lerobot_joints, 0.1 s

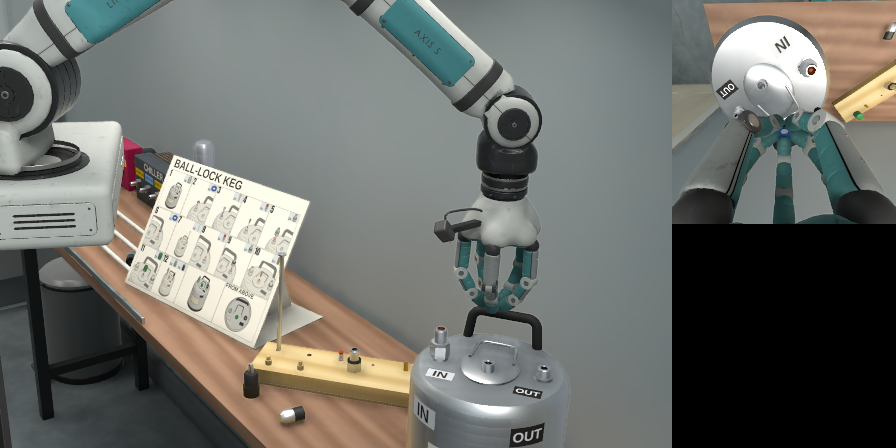R joints 13 47 84 0 48 -72, 663 -133 324, 1 0 -100, 50 87 0, 13, tips 0 -14 147, 14 -4 146, 9 12 147, -8 12 147, -14 -4 146. Torso joints 872. Base. Camera 252 -1190 859, 17 92 -36, 99 -17 2
{"j1.pos": 12.6, "j2.pos": 46.7, "j3.pos": 84.4, "j4.pos": 0.1, "j5.pos": 48.5, "j6.pos": -72.5, "grip.pos": 8, "thumb_x.pos": 0.0, "thumb_y.pos": -14.3, "thumb_z.pos": 147.0, "index_x.pos": 14.2, "index_y.pos": -4.3, "index_z.pos": 145.5, "middle_x.pos": 9.0, "middle_y.pos": 12.5, "middle_z.pos": 146.6, "ring_x.pos": -8.2, "ring_y.pos": 11.7, "ring_z.pos": 147.2, "little_x.pos": -13.8, "little_y.pos": -4.4, "little_z.pos": 146.2, "t1.pos": 872.3, "forward.pos": 0.0, "left.pos": 0.0, "turn_left.pos": 0.0}

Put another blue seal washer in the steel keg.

{"j1.pos": 15.1, "j2.pos": 51.7, "j3.pos": 74.9, "j4.pos": -0.4, "j5.pos": 52.4, "j6.pos": -80.4, "grip.pos": 0, "thumb_x.pos": 0.0, "thumb_y.pos": -10.0, "thumb_z.pos": 144.7, "index_x.pos": 10.3, "index_y.pos": -3.4, "index_z.pos": 143.6, "middle_x.pos": 6.8, "middle_y.pos": 9.6, "middle_z.pos": 144.8, "ring_x.pos": -4.4, "ring_y.pos": 6.1, "ring_z.pos": 143.9, "little_x.pos": -10.5, "little_y.pos": -3.9, "little_z.pos": 145.1, "t1.pos": 872.4, "forward.pos": 0.0, "left.pos": 0.0, "turn_left.pos": 0.0}
